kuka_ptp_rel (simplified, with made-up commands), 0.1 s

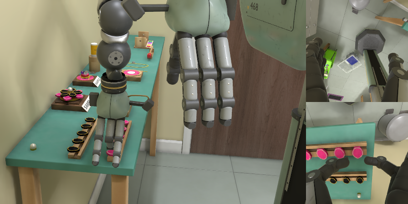R joints 102 13 -125 105 -58 3 107, 461 -71 45, -1 -4 -100, 32 95 -4, 27, tips 0 -23 129, 23 101 130, 0 21 131, -23 101 130. L joints -20 137 34 131 -62 34 -108, 404 270 311, 0 0 -100, 0 -100 0, 126, tips 0 76 145, 23 -74 147, 0 -74 147, -23 -74 147. Torso joints 797. Base. Camera 570 704 488, -24 -89 -39, -97 24 4

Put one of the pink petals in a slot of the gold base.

R: PTP_REL {A1 -0.32, A2 -0.11, A3 -0.08, A4 -0.16, A5 0.10, A6 -0.25, A7 -0.02}
R: GRIP(26.2)
R: SET_index({index_x 0.0, index_y 0.5, index_z -1.4})
R: SET_ring({ring_x 0.0, ring_y 0.5, ring_z -1.4})
